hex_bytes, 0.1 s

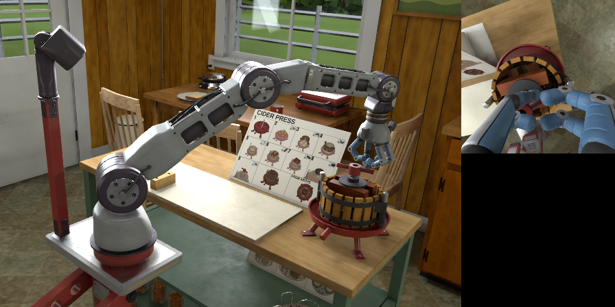R 439 524 1288, 1 100 0, 58 0 -81, 0, tips 0 -3 148, 18 12 109, -18 11 108, -18 -11 108. Base. Camera 759, 2 36 93, 100 -4 0

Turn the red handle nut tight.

71E7D37FF800800800FFF80180F7FA800800800800800800800800800800800800
